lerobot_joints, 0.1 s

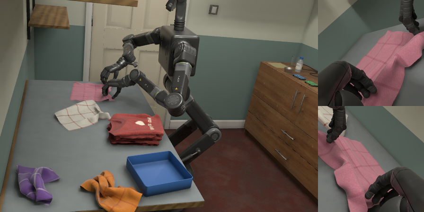R joints 58 50 -87 133 7 -59 69, 396 -73 27, 27 15 -95, 83 47 31, 28, tips 15 25 124, 21 68 126, 4 69 126, -12 69 122, -28 71 109. L joints 25 50 -47 133 19 -56 39, 403 118 27, 26 -15 -95, -83 47 -30, 28, tips 15 -25 125, 21 -68 126, 4 -68 125, -12 -69 121, -28 -71 109. Torso joints 274. Base. Camera 636 1921 784, -26 -88 -40, -96 23 13
{"right_j1.pos": 58.0, "right_j2.pos": 50.4, "right_j3.pos": -87.2, "right_j4.pos": 132.9, "right_j5.pos": 6.9, "right_j6.pos": -58.8, "right_j7.pos": 69.0, "right_grip.pos": 29, "right_thumb_x.pos": 15.4, "right_thumb_y.pos": 25.4, "right_thumb_z.pos": 124.4, "right_index_x.pos": 21.2, "right_index_y.pos": 68.4, "right_index_z.pos": 125.8, "right_middle_x.pos": 4.0, "right_middle_y.pos": 68.9, "right_middle_z.pos": 125.7, "right_ring_x.pos": -12.4, "right_ring_y.pos": 68.7, "right_ring_z.pos": 121.7, "right_little_x.pos": -28.0, "right_little_y.pos": 71.3, "right_little_z.pos": 109.3, "left_j1.pos": 24.8, "left_j2.pos": 50.4, "left_j3.pos": -47.2, "left_j4.pos": 132.7, "left_j5.pos": 18.8, "left_j6.pos": -56.1, "left_j7.pos": 39.2, "left_grip.pos": 29, "left_thumb_x.pos": 15.1, "left_thumb_y.pos": -25.1, "left_thumb_z.pos": 124.7, "left_index_x.pos": 20.5, "left_index_y.pos": -68.0, "left_index_z.pos": 125.9, "left_middle_x.pos": 3.8, "left_middle_y.pos": -68.3, "left_middle_z.pos": 125.3, "left_ring_x.pos": -12.5, "left_ring_y.pos": -69.0, "left_ring_z.pos": 121.4, "left_little_x.pos": -27.8, "left_little_y.pos": -70.8, "left_little_z.pos": 108.8, "t1.pos": 274.4, "forward.pos": 0.0, "left.pos": 0.0, "turn_left.pos": 0.0}

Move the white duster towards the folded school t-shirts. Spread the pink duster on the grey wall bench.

{"right_j1.pos": 57.8, "right_j2.pos": 50.2, "right_j3.pos": -87.3, "right_j4.pos": 132.6, "right_j5.pos": 6.6, "right_j6.pos": -58.6, "right_j7.pos": 69.1, "right_grip.pos": 30, "right_thumb_x.pos": 15.5, "right_thumb_y.pos": 25.1, "right_thumb_z.pos": 124.4, "right_index_x.pos": 21.1, "right_index_y.pos": 68.6, "right_index_z.pos": 125.8, "right_middle_x.pos": 4.0, "right_middle_y.pos": 69.2, "right_middle_z.pos": 125.5, "right_ring_x.pos": -12.5, "right_ring_y.pos": 68.7, "right_ring_z.pos": 121.7, "right_little_x.pos": -27.9, "right_little_y.pos": 71.1, "right_little_z.pos": 109.3, "left_j1.pos": 24.7, "left_j2.pos": 50.1, "left_j3.pos": -47.3, "left_j4.pos": 132.5, "left_j5.pos": 18.5, "left_j6.pos": -56.0, "left_j7.pos": 39.1, "left_grip.pos": 29, "left_thumb_x.pos": 15.3, "left_thumb_y.pos": -25.1, "left_thumb_z.pos": 124.7, "left_index_x.pos": 20.5, "left_index_y.pos": -67.9, "left_index_z.pos": 125.9, "left_middle_x.pos": 3.8, "left_middle_y.pos": -68.2, "left_middle_z.pos": 125.3, "left_ring_x.pos": -12.5, "left_ring_y.pos": -69.0, "left_ring_z.pos": 121.4, "left_little_x.pos": -27.7, "left_little_y.pos": -70.6, "left_little_z.pos": 108.8, "t1.pos": 274.4, "forward.pos": 0.0, "left.pos": 0.0, "turn_left.pos": 0.0}
